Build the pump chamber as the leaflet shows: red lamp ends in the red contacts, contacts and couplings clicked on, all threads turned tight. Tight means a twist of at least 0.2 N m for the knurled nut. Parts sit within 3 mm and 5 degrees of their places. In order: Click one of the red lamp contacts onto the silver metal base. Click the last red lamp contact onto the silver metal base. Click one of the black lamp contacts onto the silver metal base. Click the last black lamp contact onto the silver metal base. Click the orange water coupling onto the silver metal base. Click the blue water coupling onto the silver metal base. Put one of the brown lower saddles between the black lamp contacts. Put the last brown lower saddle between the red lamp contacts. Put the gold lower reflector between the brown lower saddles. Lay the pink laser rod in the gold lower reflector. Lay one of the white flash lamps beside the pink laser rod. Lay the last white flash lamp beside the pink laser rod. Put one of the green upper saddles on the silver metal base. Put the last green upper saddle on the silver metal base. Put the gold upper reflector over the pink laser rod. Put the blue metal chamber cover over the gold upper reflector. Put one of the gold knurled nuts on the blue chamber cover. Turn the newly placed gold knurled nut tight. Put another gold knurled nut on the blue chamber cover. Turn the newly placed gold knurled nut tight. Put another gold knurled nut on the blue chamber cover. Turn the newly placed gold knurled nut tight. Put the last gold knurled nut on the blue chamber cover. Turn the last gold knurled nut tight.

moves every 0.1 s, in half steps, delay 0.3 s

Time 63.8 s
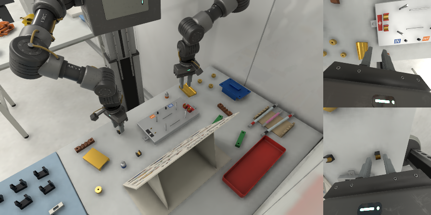C547 R443694396500600500426500567034e395589385 L523672444500600500406500466028e570576471

R503508501
R500504500500500500500
hold
hold
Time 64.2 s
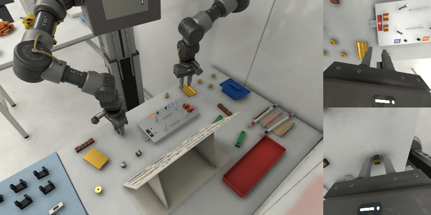C547 R443699396500600499426500567032e395592385 L523672444500600500406500466028e570576471

hold
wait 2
R500492500
R503482501500498500500
R512472501500490500500
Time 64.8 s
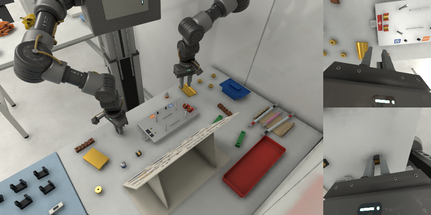C547 R443699396500600500426500567016e395593385 L523672444500600500406500466028e570576471

R522466500500478500500
R537472501500460500500e538472499
R553480502500446500500e557472502
R559486501500438500500
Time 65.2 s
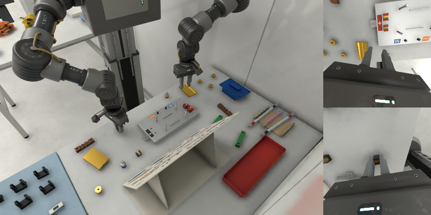C547 R445694396500600500421500561016e397589385 L523672444500600500406500466028e570576471

R561488500500436500500
R560490503500438500500
R559490501500438500500
R559488501499436498500
